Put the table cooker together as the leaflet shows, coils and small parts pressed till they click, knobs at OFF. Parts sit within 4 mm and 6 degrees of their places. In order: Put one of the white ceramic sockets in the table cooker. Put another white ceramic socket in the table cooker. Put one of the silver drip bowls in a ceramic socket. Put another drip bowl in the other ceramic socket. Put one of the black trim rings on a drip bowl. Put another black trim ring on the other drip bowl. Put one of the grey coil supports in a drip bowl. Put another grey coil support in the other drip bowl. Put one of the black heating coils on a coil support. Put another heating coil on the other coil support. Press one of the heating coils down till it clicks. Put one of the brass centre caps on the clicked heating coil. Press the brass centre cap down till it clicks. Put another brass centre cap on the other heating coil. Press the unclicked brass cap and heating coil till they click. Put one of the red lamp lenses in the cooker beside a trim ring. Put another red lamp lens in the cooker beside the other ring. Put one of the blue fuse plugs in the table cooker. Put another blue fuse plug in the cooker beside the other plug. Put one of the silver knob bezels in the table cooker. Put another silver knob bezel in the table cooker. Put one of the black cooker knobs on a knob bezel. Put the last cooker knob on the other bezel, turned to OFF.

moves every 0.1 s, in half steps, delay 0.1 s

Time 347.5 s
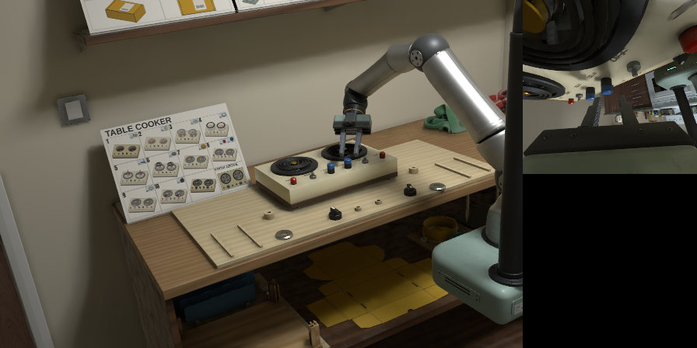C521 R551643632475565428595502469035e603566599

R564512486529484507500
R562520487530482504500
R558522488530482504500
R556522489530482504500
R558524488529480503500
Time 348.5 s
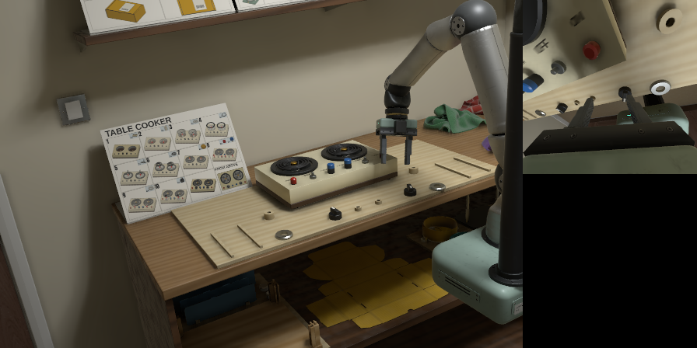C521 R583653625487593465598517508061e619549576

R554524490527478497500
R557524491526478495500
R559524490525478493500
R559524490525478493500
R556524489524480494500
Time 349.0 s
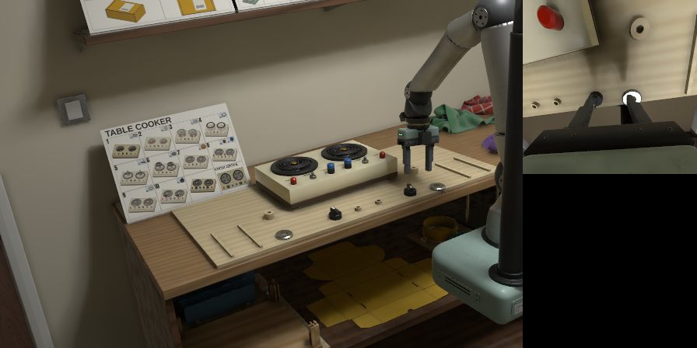C521 R599660622496599488594508532061e628544564

R549520488515486496500
R537514491507494497500
R520508496504498498500
hold
hold
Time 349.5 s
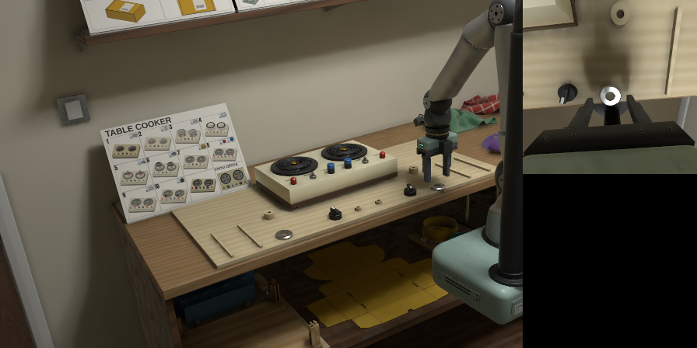C521 R610665619500600501590500543061e633543558

hold
hold
R502516499
R502530499
R500534500
R500528500
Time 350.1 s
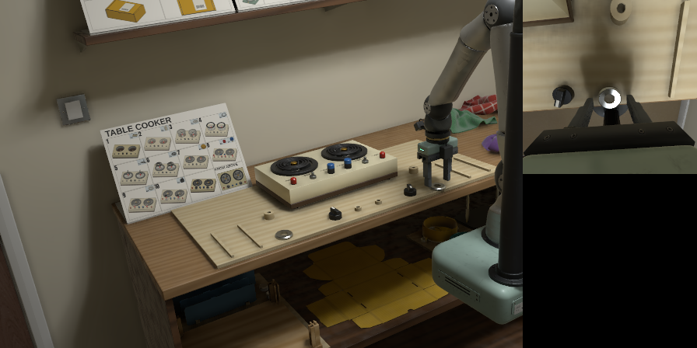C521 R610670619500600501590500543061e630544562

R500516500
R500506500
hold
R502500499500500500460
R502500499500500500460
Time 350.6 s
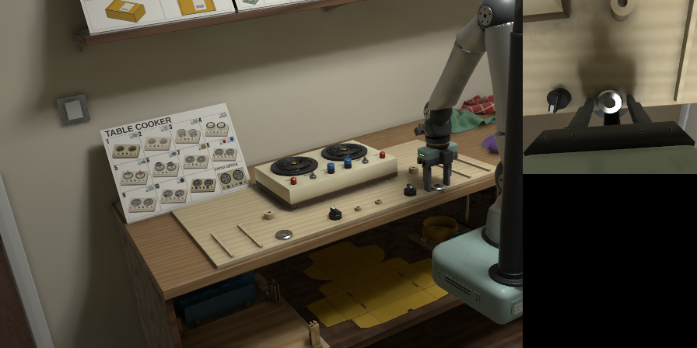C521 R610672619500600501590500543061e629544564

R500500500500500500460
R500500500500500500490
R500500500500500500490
R500500500500500500490
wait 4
R496484502
R489466505
R467454514
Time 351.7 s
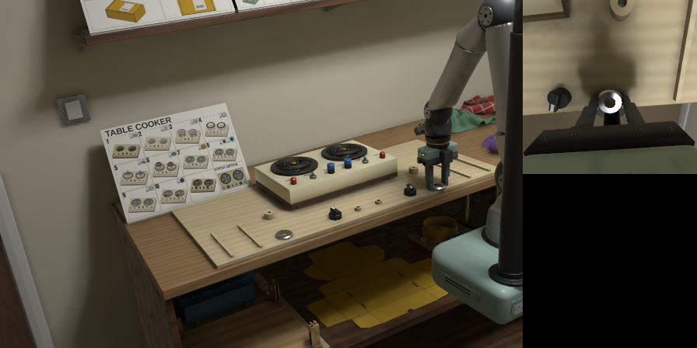C521 R610670619500600501590500543046e631544561

R443452524
R426452532
R419454535
R415460536
R415462536500500500500
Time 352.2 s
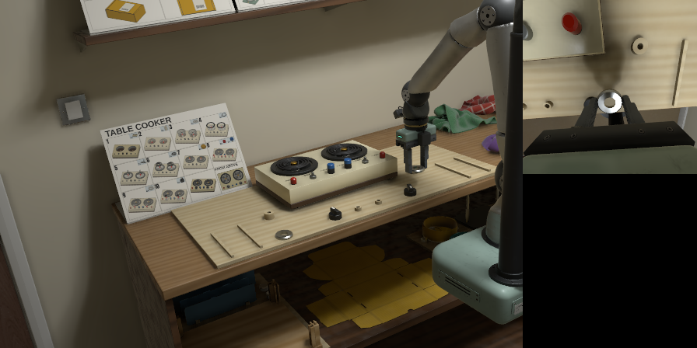C521 R592657627500600501590500543046e626545564

R415460536
R415460536
R417464535
R425470532
R443484524
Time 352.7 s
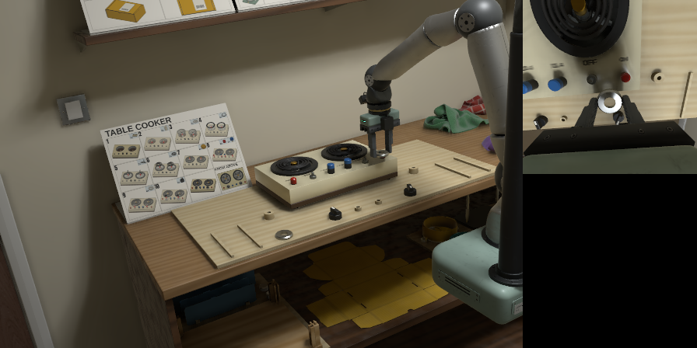C521 R569646637500600500590499543046e615549572

R463498516
R482502508
hold
hold
hold
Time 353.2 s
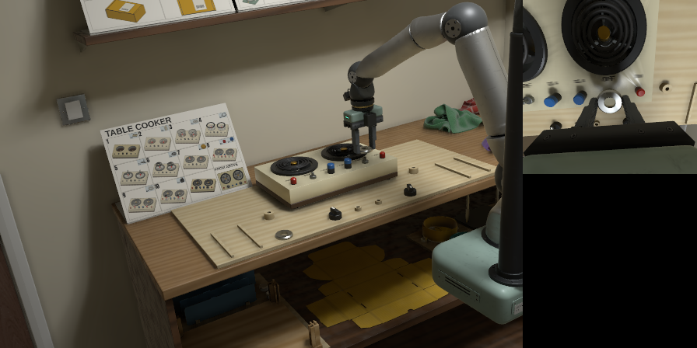C521 R562645641500600501590500543046e612550574

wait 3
R500516500
R498530501
R498532501
R500528500
R502526499
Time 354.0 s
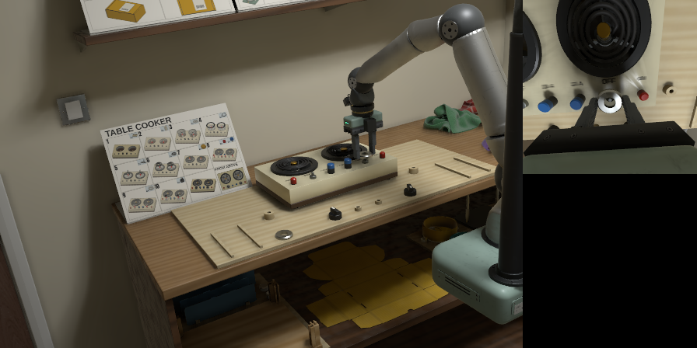C521 R562651641500600501590500543046e610551576

R500524500
R500514500
hold
hold
R500500500500500500511
